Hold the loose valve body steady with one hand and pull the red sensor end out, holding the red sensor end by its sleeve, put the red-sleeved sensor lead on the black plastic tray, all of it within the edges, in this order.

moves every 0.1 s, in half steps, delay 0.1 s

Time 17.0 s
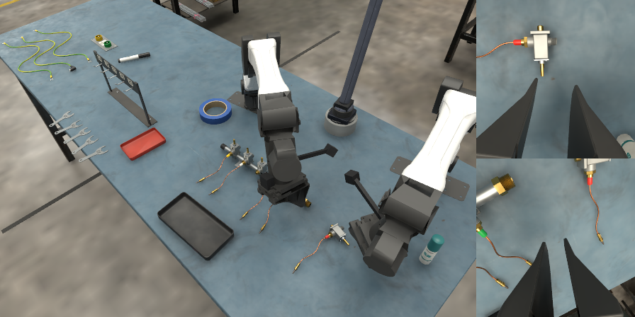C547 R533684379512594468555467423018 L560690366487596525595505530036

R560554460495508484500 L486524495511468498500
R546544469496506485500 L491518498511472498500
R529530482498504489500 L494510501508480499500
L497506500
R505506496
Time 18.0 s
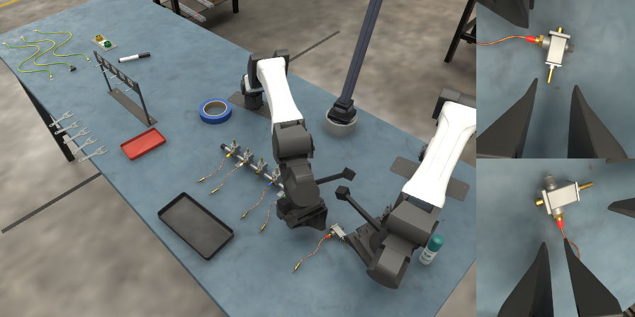C547 R544694372521591464546458422018 L557695366483594529587500550036

R506506495 L481550518499502502500
R508508496500500500500 L485546516500504503500
R508508496 L490536513500504503464
R506510495 L494522508
R506510495500500500500
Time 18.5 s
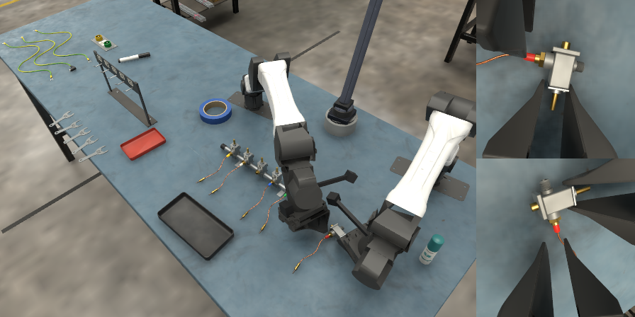C547 R545695370521591463547458422018 L554705369482594529588502548019

R506512495
R504510495499500502500
R504508495 L506516495496502495500
R504506495 L512532487490502490500
R502506497 L519542482486502485500
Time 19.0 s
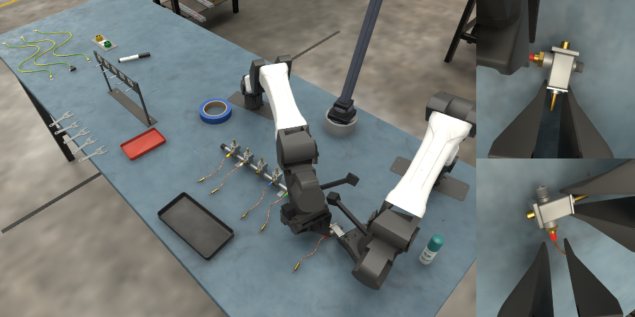C547 R546697370520591463547458422018 L554705370482594530588502548018

L524550478483504482500
L525552476482504481500
hold
L522548471
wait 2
R499510494498500499500
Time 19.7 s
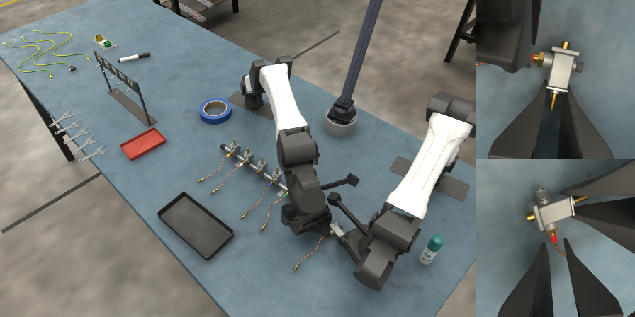C547 R547698370520591464547458422018 L554706370482593531588501548018

R500520493500498497500
R503524492
R505522494501496496500
R504514495
hold
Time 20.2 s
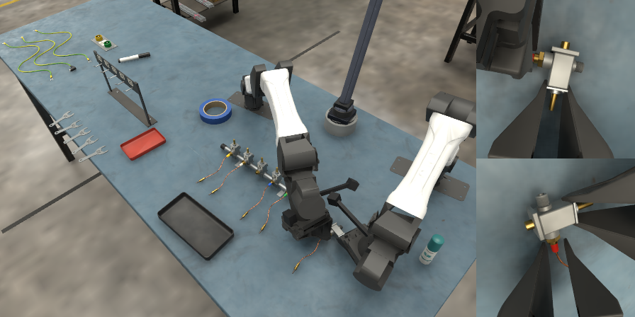C547 R547702369523590464547457423018 L554706370482593531588501548018

hold
R501504498500498500482
hold
R501500496498500499500
hold
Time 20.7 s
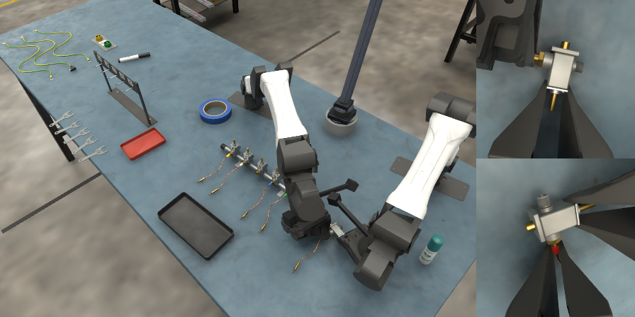C547 R547702369523591464548458423008 L554706370482593531588501548018

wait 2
R498502493498500499510
R496502492498500499506
hold
R497502498
hold
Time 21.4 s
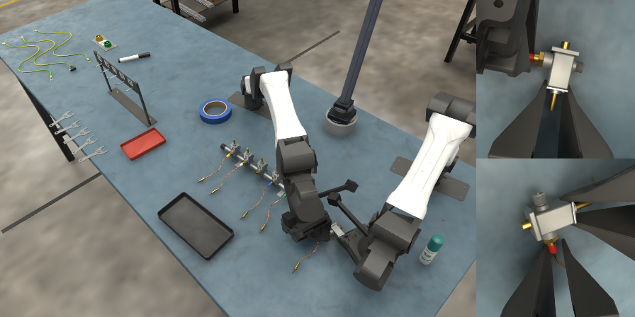C547 R547702368523590464547457423014 L554706370482593531588501548018

hold
hold
hold
R500502500500500500486
hold
R501500496
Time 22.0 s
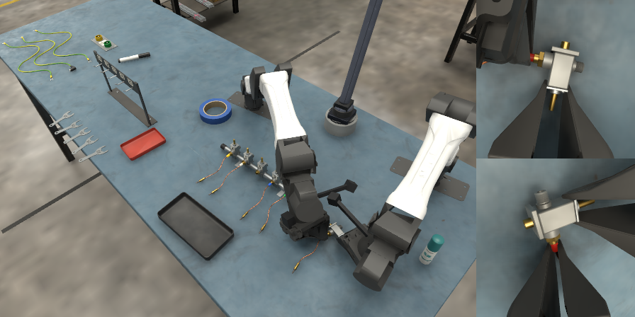C547 R546702368523591464548458423006 L554706370481593531588501548018

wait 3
R480500483494504505500 L532548477480506477500
R460498470490508510500 L540548483482508474500
R447496458486512515500 L548548489484510471500
R432494447481518518500 L556546495487512468500
R424492438478520523500 L565548496486514465500
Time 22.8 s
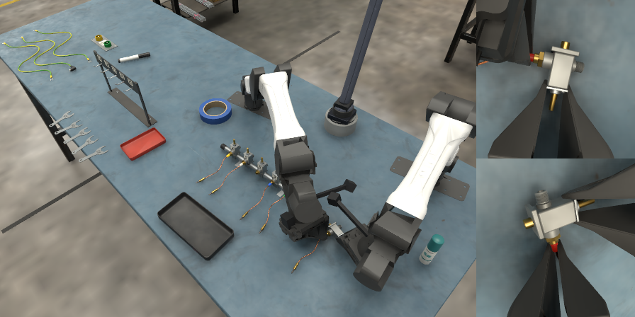C547 R544702368522591465548458423005 L554706371481593532588501548018

R415490429474522525500 L571548498486516462500
R412488424471524528500 L573548499487518460500
R411486421470526530500
R443488445
hold
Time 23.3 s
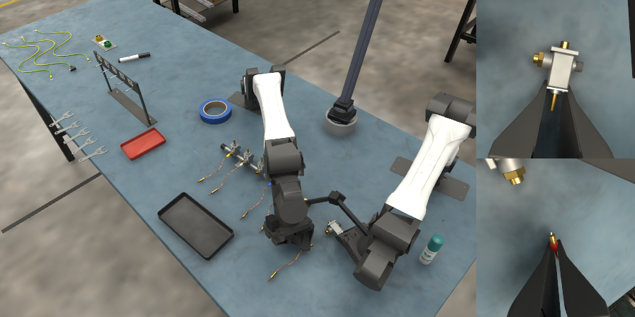C547 R532701359508588454545456422005 L554706373481592535588501547018

hold
hold
hold
hold
R495470494 L547534480481510468500
R492442494496500502500 L528520476481506478500
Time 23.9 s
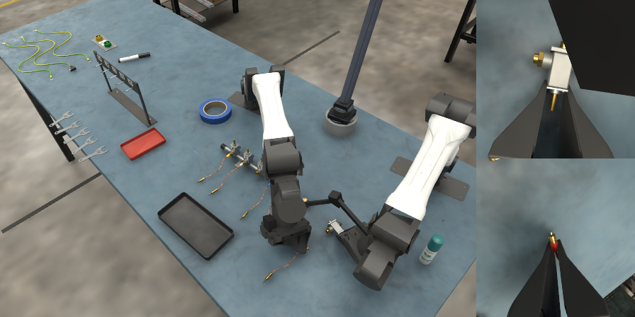C547 R531701358506588452545455423005 L555706373481592535588500547018

R488428499492492507500 L514512475484502485500
R486424505490482510500 L506508475485500494522
R481418508487472510500 L506512472
R469420514488466513500 L513518472482504491500
R456440519492464517500
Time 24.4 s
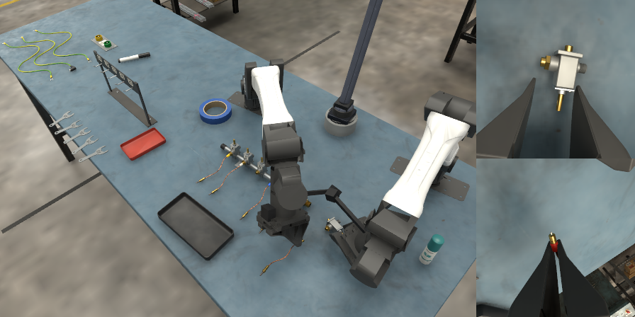C547 R526688359500586449556457429005 L553704372479592535587501549040

R448468526499464522500
R437484531502466524500 L507498488
R434490531504468525500 L507484488
R432494531505468526500 L506456489
R430496530505466526500 L504430495
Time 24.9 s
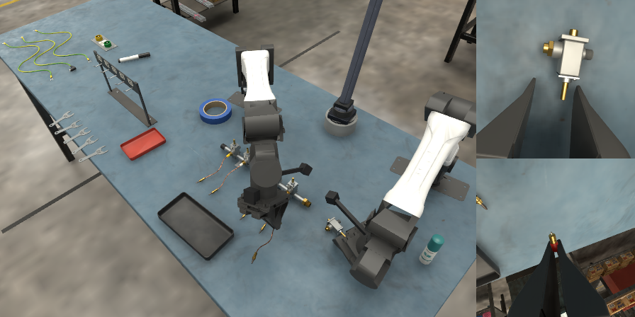C547 R513680364499585447579468448005 L554704370482594530588501548040

R430496530505466526500 L502412497
R432498531508466526500 L504410498
R432498531508466526500 L504420498
R430500530509466524500 L503436500
R432498531510466523500 L503462500
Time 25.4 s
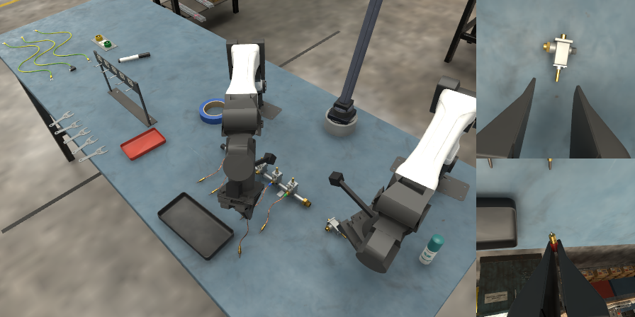C547 R497680371495587450595489471005 L554686369483594529588501547040

R433496530512466524500
R433496530512466521500
R431496529512464521500
R432498531512464521500
R432498531509464522500
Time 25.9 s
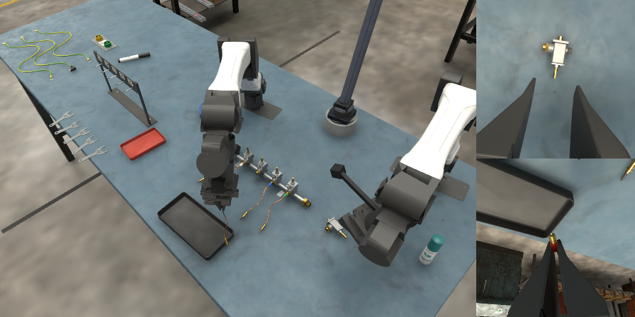C547 R481680377491590457600509498005 L554681369483594529588501547040

R430500530508464519500
R430500527508464519500
R429502525507464520500
R432504524507464520500
R438508523507464520500
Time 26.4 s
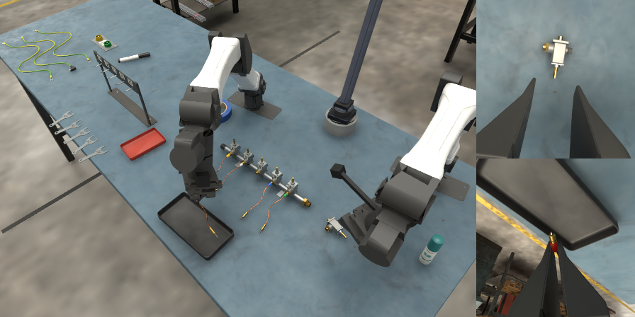C547 R464681384488591461593524528005 L554681369483594529588501547040

R447508521507464518500
R458506516506468515500
R470504510505472514500
R482502507503482510500
hold
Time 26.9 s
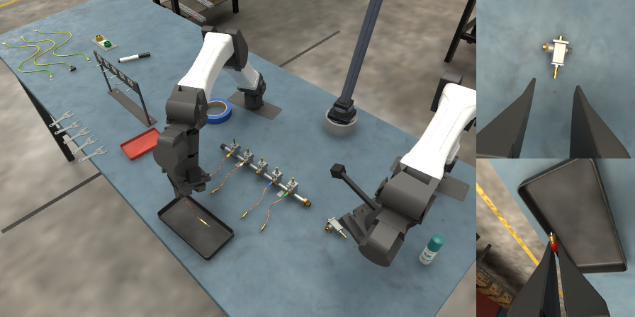C547 R453683389486592464578533553005 L554681369483594529588501547040

hold
hold
hold
R498516496
R498540493
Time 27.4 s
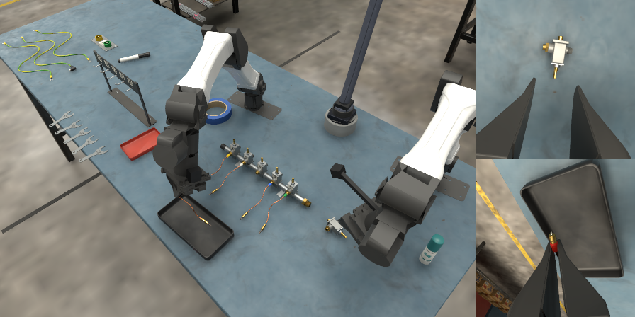C547 R452684390486592464576533556005 L554681369483594529588501547040

R499558492
R499566492
R498566496
R500558500
R502544501
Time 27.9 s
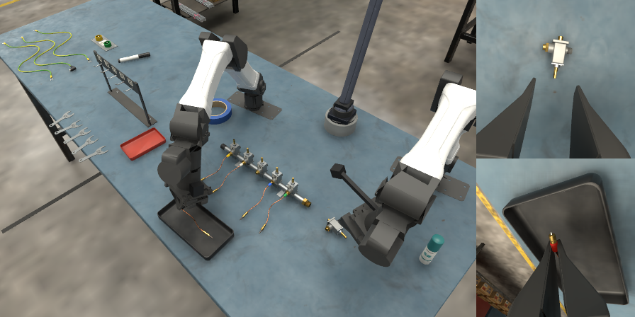C547 R452697388486592463576534556005 L554681369483594529588501547040

R499532502
R497518500
hold
hold
hold
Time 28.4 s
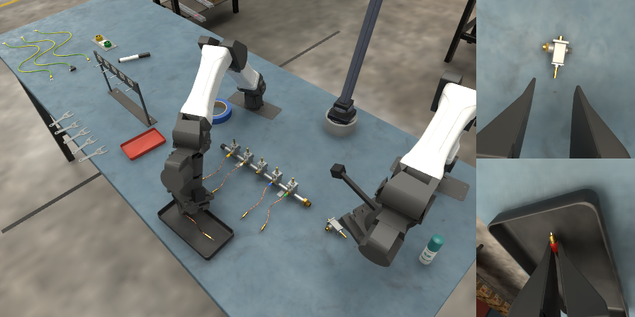C547 R452702389486592463576534556005 L554681369483594529588501547040

hold
R498504499500500500513
hold
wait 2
R505494504
R506478509
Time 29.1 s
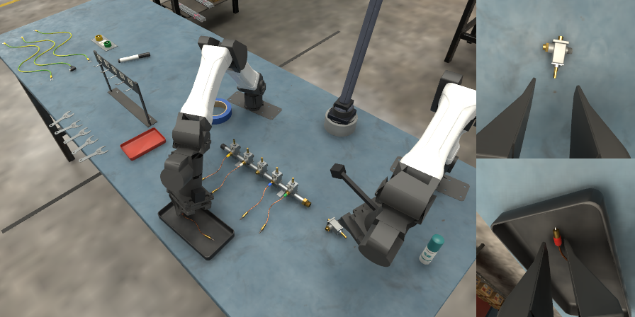C547 R452702389485592463576535555018 L554681369483594529588501547040

R509452522
R516428532500500500500
R521416546
R524418555
R524426555
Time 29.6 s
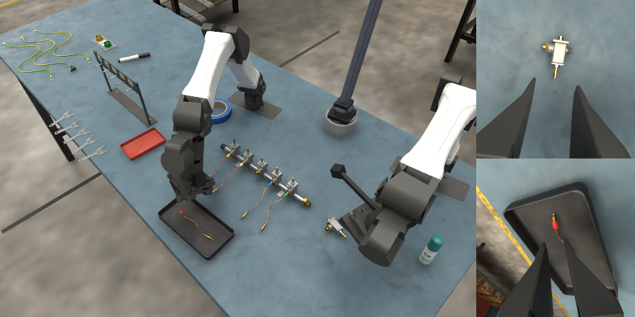C547 R454690394485592463576535555018 L554681369483594529588501547040

R522440551
R516456539
hold
R503492510
hold
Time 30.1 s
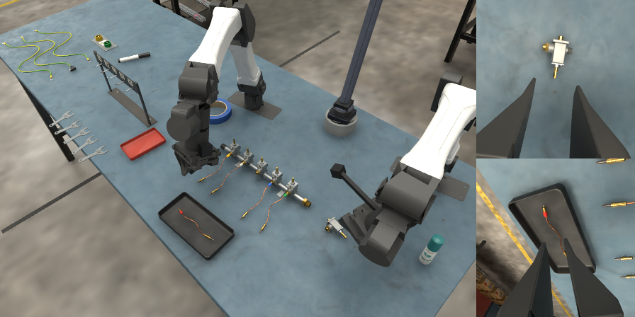C547 R458678403486592463576534556018 L554681369483594529588501547040

R500498503
hold
hold
hold
hold
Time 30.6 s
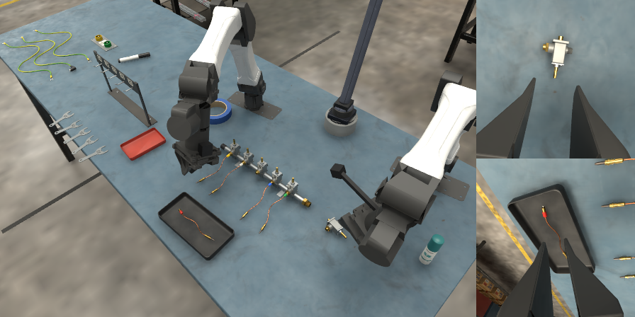C547 R458678404486592463576534556018 L554681369483594529588501547040

hold
hold
hold
hold
hold
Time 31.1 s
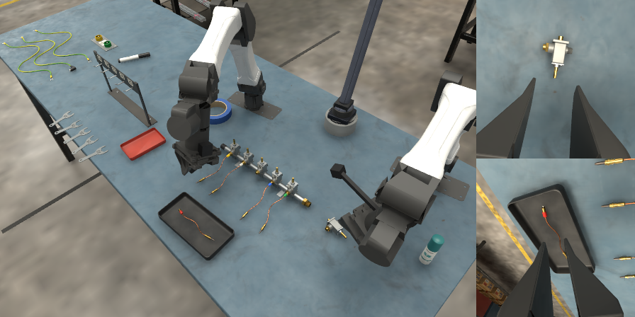C547 R458678404486592463576534556018 L554681369483594529588501547040

done
